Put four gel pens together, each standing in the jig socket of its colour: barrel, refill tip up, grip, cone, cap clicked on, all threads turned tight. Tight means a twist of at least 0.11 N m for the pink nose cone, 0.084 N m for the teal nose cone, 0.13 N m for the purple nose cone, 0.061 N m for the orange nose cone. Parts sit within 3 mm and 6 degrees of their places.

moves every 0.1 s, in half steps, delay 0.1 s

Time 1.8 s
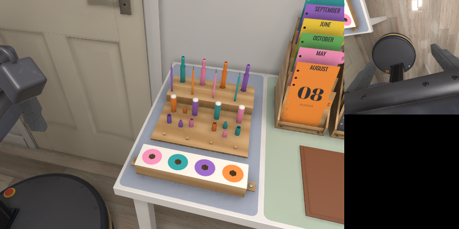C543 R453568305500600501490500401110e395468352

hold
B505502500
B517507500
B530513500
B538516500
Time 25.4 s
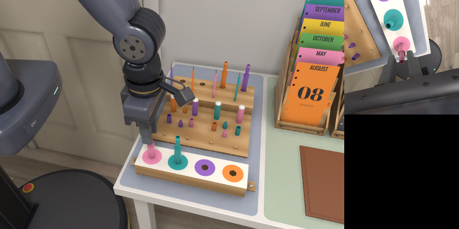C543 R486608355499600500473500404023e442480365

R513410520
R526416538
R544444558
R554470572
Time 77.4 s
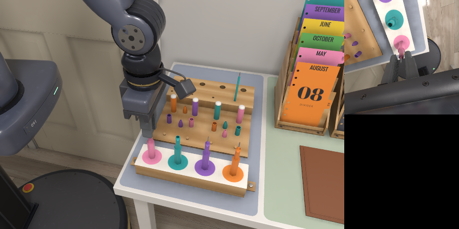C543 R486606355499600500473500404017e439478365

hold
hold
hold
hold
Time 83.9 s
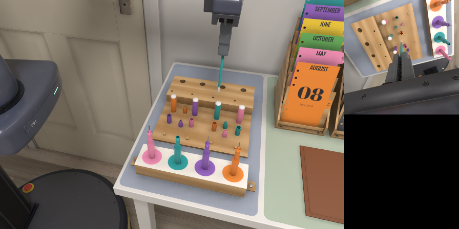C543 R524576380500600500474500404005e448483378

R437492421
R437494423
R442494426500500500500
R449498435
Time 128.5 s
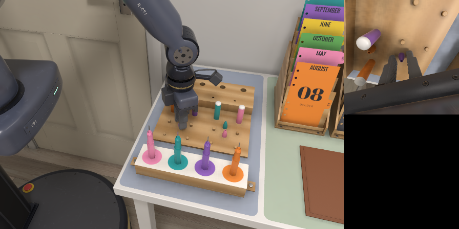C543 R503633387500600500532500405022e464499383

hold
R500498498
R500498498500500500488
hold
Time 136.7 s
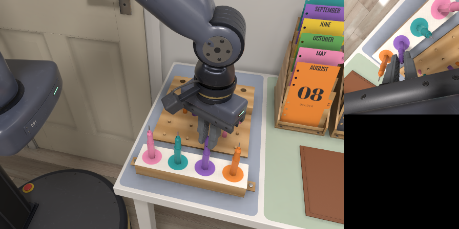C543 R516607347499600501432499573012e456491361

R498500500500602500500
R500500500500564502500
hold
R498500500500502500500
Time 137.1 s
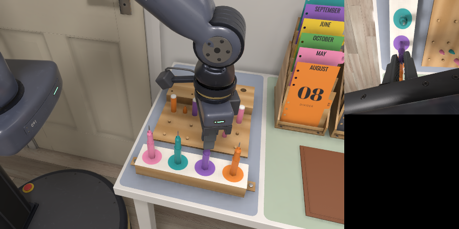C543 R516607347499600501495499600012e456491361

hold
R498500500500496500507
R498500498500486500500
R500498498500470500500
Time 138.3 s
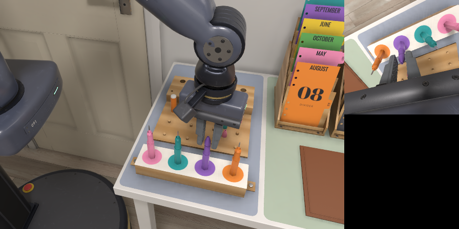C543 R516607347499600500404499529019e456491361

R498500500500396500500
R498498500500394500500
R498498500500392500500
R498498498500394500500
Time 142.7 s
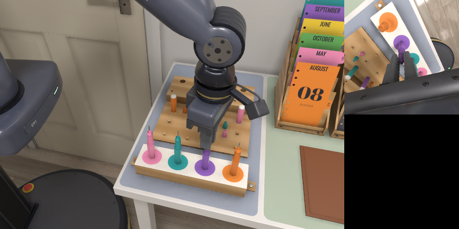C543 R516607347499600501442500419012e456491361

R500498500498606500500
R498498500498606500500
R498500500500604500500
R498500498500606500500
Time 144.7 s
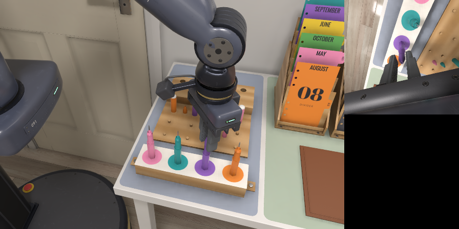C543 R516607347499600500453499588019e456491361

R498498498500396500500
R498498498500394500500
R498498500502394500500
R498498500502394500500
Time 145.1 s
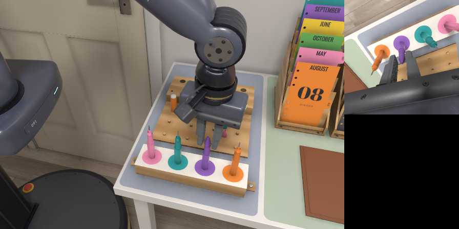C543 R516607347499600500404499528019e456491361

R498498500500396500500
R498498500500394498500
R498500500502392500500
R498500498502392500500
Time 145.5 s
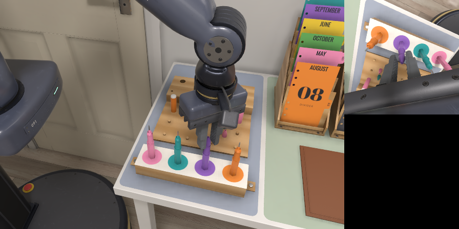C543 R516607347499600500413499451019e456491361

R498500498500394500500
R498498500500394500500
R498498500500394500500
R498498500502394500500
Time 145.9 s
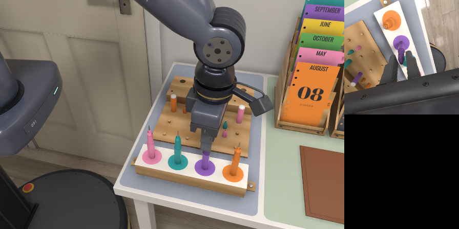C543 R516607347499600500465500406019e456491361

R498498500502394500500
R500498500500392498500
R498498500500394498500
R498498500500394500500
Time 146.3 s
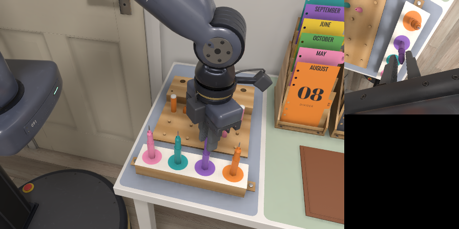C543 R516607347500600501552501415019e456491361

R498500498500394500500
R498500498500396500500
R498498500502394500500
R498498500502392500500
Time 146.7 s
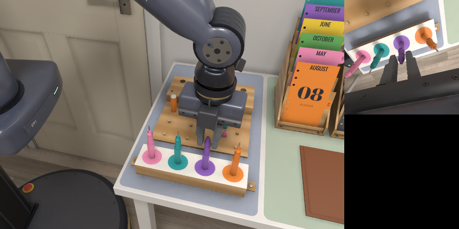C543 R516607347499600501597501477019e456491361

R498498498500396500500
R498498500500396498500
R498498500500396498500
R498498500500400500500
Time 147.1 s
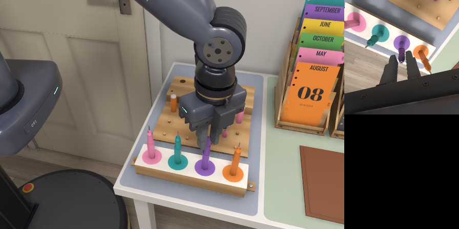C543 R516607347499600501584500555019e456491361

R498500500500438500500
hold
hold
hold
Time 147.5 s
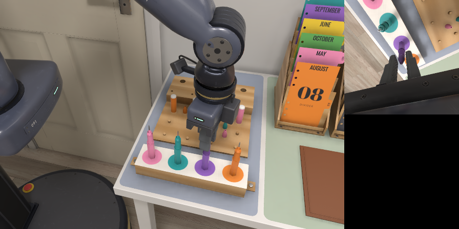C543 R516607347499600501549500587019e456491361

R500498498500512500491
R500498498500530500500
R498498500500562500500
R498500500500590500497
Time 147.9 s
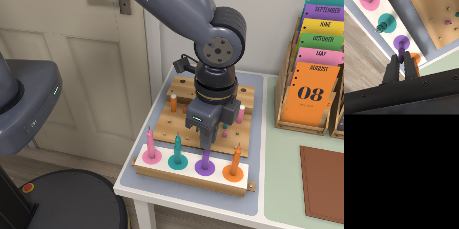C543 R516607347499600501558500581012e456491361

R498500500500602500500
R498500500500606500500
R498500500500606500500
R498500500500606500500
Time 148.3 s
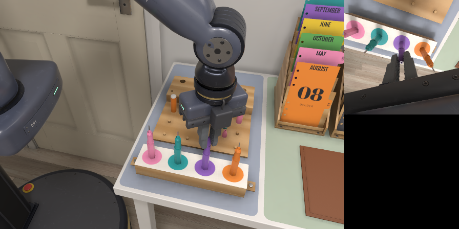C543 R516607347499600501598500522012e456491361

R498498500500604500500
R498498500500606500500
R498500500500606500500
R498500500500604500500
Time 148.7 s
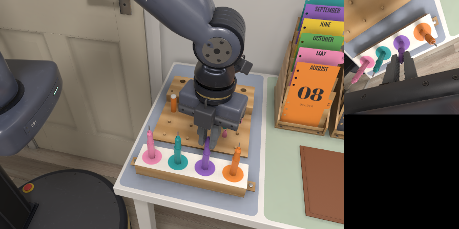C543 R516607347500600501583501444012e456491361

R500500500500608500500
R500500500500606500500
R498500500500606500500
R498500500500606500500
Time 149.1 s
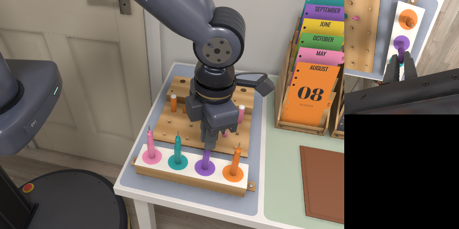C543 R516607347500600500528501404012e456491361

R498500500500604500500
R498500500500606500500
R498500498500608500500
R498500498500608500500
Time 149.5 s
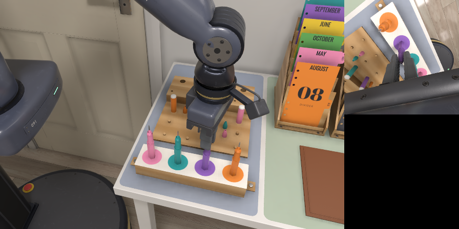C543 R516607347499600500443500418012e456491361

R498500500500604500500
R498500500500604500500
R498500500500606500500
R498500498500606500500
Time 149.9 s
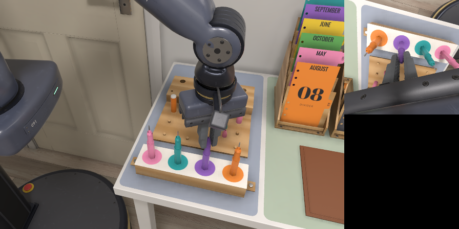C543 R516607347499600500401499484012e456491361

R498500498500606500500
R498500500500604500500
R498500500500608502500
R498500500500606502500
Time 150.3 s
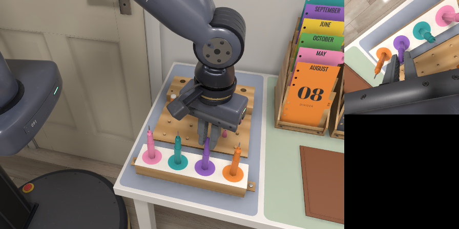C543 R516607347499600501420499560012e456491361

R498500500498604500500
R498500500498598500500
R498500498500560500500
R498500498500522500500
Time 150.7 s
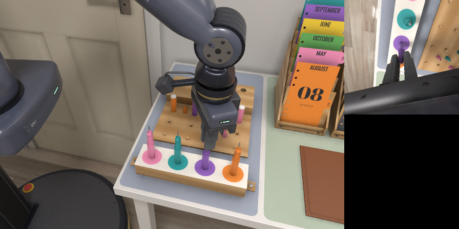C543 R516607347499600501486499599012e456491361

hold
hold
R498500500500478500508
R498500500500456500500
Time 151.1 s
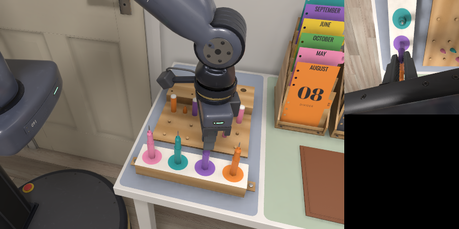C543 R516608347499600501496499600012e456491361

R498498500500426500500
R498498500502404500500
R500498498502394500500
R500498498500390498500
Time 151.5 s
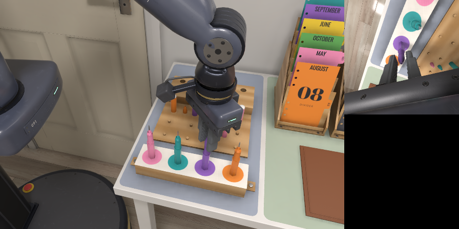C543 R516608347499600501447499585020e456491361

R498498500500388498500
R498498500500390500500
R498498500500390500500
R498498500502390500500
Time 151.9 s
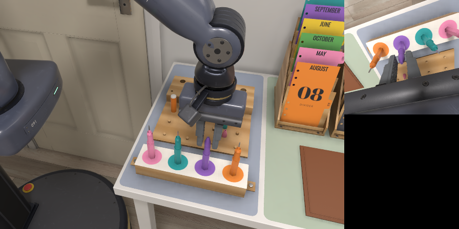C543 R516608347499600500402499517020e456491361

R498498498502390500500
R498500498500390500500
R498500500500392500500
R498498500500392500500
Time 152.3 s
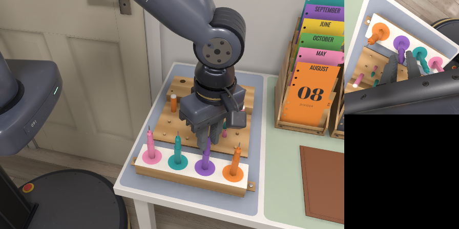C543 R516607347499600501415500447020e456491361

R498498500500390500500
R498498500500390500500
R500498500502390500500
R500498498502390500500
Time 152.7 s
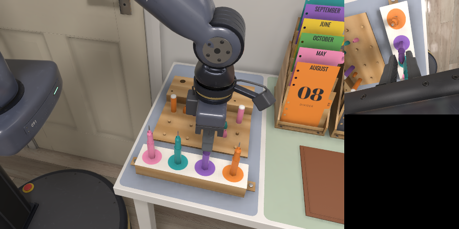C543 R516607347499600500493500400020e456491361

R498500498500390500500
R498500500500390500500
R498498500500390500500
R498498500502390498500
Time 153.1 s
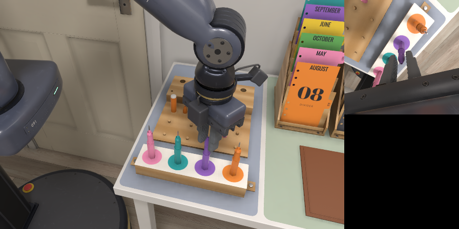C543 R516608347499600501568501427020e456491361

R498498500502390498500
R498498498500398500500
R498498498500434500500
R498500500500478500500
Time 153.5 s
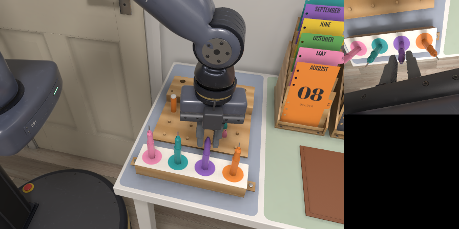C543 R516607347499600501600501500020e456491361

hold
hold
R498498500500522500480
R498498500500546500500
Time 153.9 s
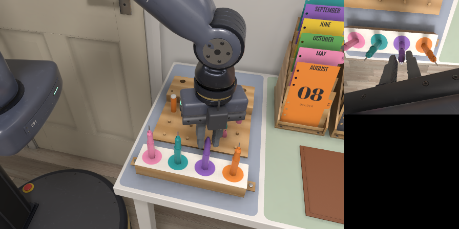C543 R516608347499600501599501510020e456491361

R498498500500572500500
R498498500500596500500
R498498500500606500500
R498498498498612500500
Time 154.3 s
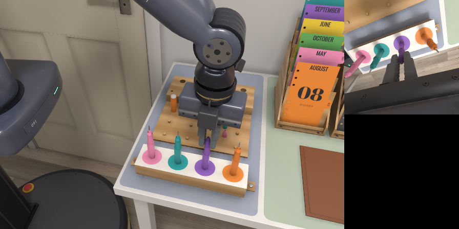C543 R516608347499600501591501460012e456491361

R498498498498612500500
R498498500500612500500
R498498500500612500500
R498498500500610500500
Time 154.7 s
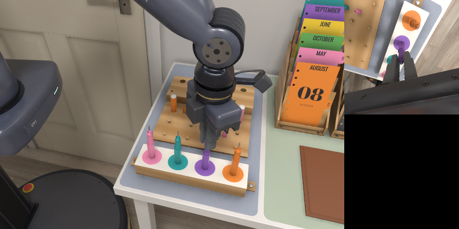C543 R516608347500600501531501405012e456491361

R498498498500608500500
R498498498500610500500
R500498500500610500500
R498498500498610500500
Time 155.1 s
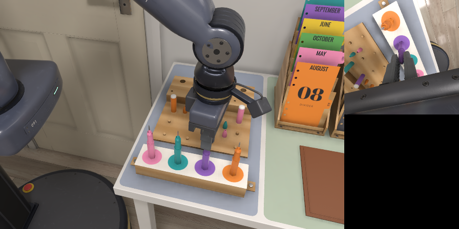C543 R516608347500600501450500413012e456491361

R498498500500610500500
R498498500500612500500
R498498500500612500500
R498498500500610500500
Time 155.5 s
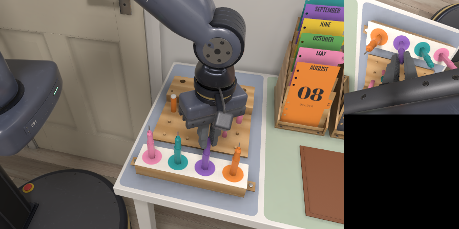C543 R516608347499600500402499479012e456491361

R498498500500612500500
R498500498500612500500
R498500498500612500500
R498500500498610500500
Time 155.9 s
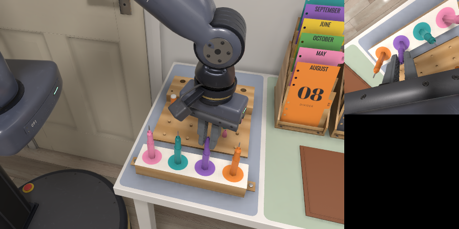C543 R516608347499600501418499558012e456491361

R498498500498610500500
R498498500500604500500
R498498500500566500500
R498498500500526500500
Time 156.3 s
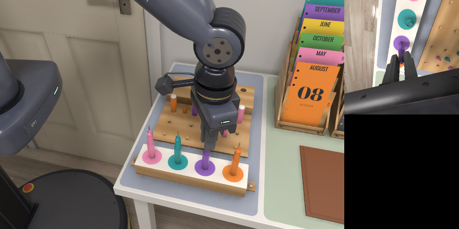C543 R516608347499600501485499599012e456491361

hold
hold
R498498500500488500510
R498498500500472500508
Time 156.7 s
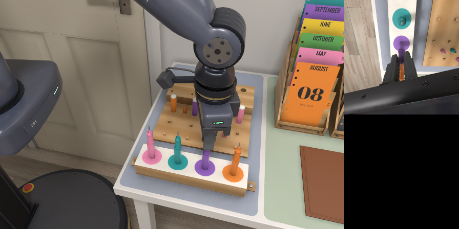C543 R516608347499600501496499600012e456491361

R498498498500442500500
R498500498502416500500
R500500500502404500500
R500498500500400500500
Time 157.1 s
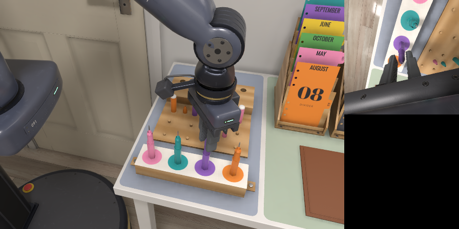C543 R516608347499600501456499590020e456491361

R498498500500400500500
R498498500502400500500
R498498498502400500500
R498498498500400500500
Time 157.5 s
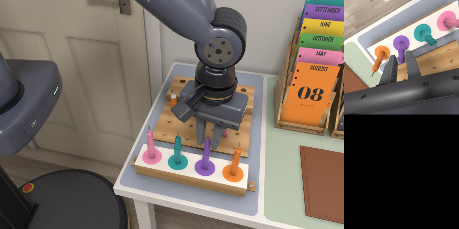C543 R516608347499600501406499534020e456491361

R498498500500400498500
R498498500502406500500
R498498498500442500500
R498500500500480500500
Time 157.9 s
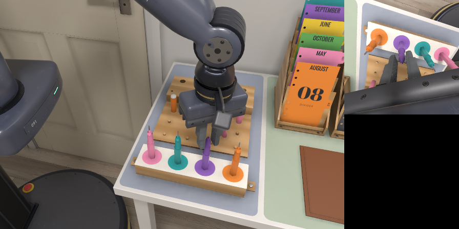C543 R516607347499600501407499462020e456491361

hold
hold
R498498498500512500481
R498498498500528500500
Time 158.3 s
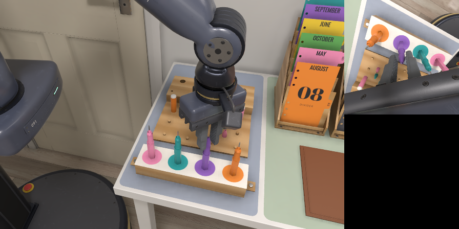C543 R516608347499600500411499454020e456491361

R498498500500558500500
R498498500500584500500
R498500500498596500500
R498500498498600500500
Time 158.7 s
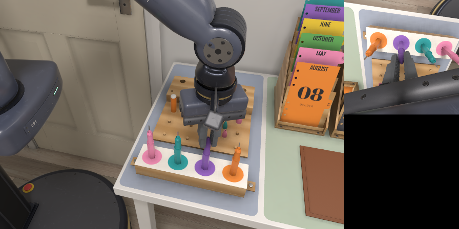C543 R516607347499600501400499493012e456491361

R498500500500602500500
R498500500500602500500
R498500500500604500500
R498500498498600500500
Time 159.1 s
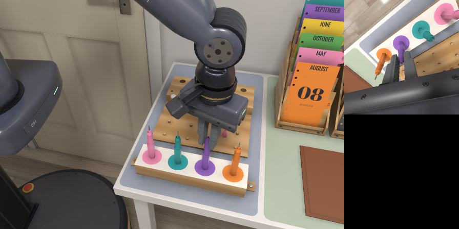C543 R516608347499600501423499564012e456491361

R498498498498600500500
R498498500500596500500
R500498500500560500500
hold
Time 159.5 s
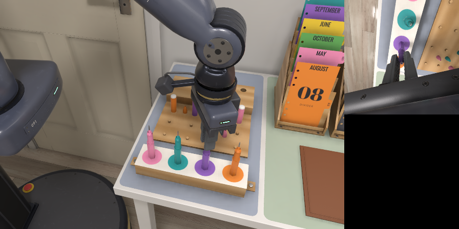C543 R516608347499600501485499599012e456491361

hold
hold
R498498500500500498510
hold
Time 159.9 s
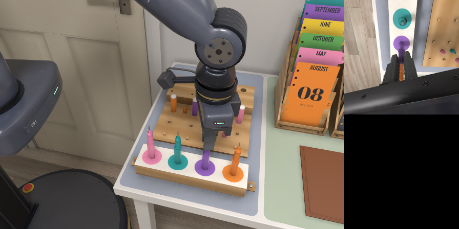C543 R516608347499600501495499600012e456491361

hold
hold
hold
hold
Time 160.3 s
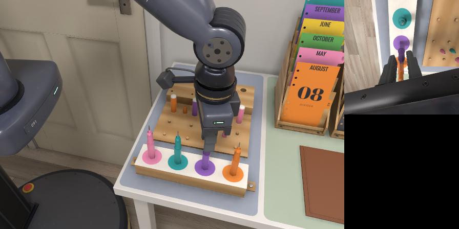C543 R516607347499600501495499600022e456491361

R498490498
R498480498500498500500
R498464500500486500500
R498450502500470500500
R501436504500440500500
